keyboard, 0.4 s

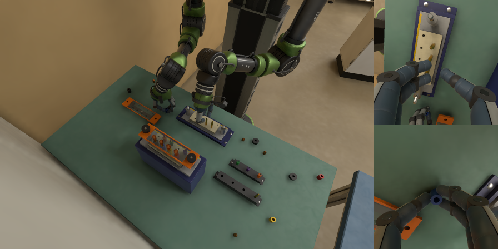R -109 742 549, 10 99 1, 99 -10 9, 8, tips 0 -15 145, 12 10 147, -12 10 147. L 60 644 438, 10 99 4, -45 8 -89, 13, tips 0 15 145, 12 -15 147, -12 -13 146. Base. Camera 763, -1 85 53, 100 2 0

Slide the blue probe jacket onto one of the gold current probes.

R> d16 r41 s8 q6 x8 thumb 0 10 -3 index 0 -7 -2 middle 0 -7 -2 L> d47 f5 s81 q8 middle 0 0 1
